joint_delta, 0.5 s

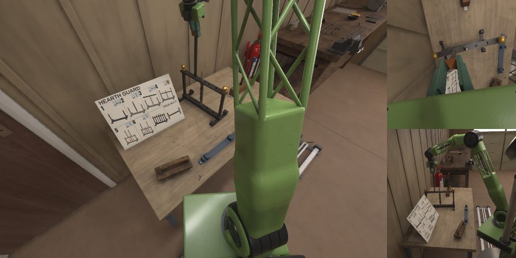R joints -13 23 90 -17 59 69, 842 126 1197, 20 -21 -96, -74 -68 -1, 21. Torso joints 573. Base. Camera 15 190 1488, 62 -4 -78, -6 -100 0

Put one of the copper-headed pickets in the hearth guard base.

R500529570478406537479 B500500500
